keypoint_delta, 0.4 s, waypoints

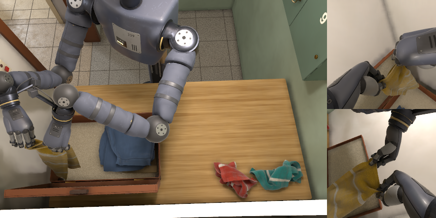R -488 864 206, -11 82 -56, 68 -35 -65, 0, tips 17 39 124, 21 54 127, 5 53 127, -12 47 122, -28 49 109. L -390 863 205, -21 98 0, 31 7 95, 0, tips 15 -42 124, 22 -56 127, 3 -49 126, -12 -47 121, -28 -49 109. Base. Camera 1402, -2 94 35, 100 2 0

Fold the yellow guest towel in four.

R500501503499500501499500501t505544473i498472486m500484491r500500499 L503499504501501501501501501t507458473i496532484m503515491r500500500l500500500 B498500500
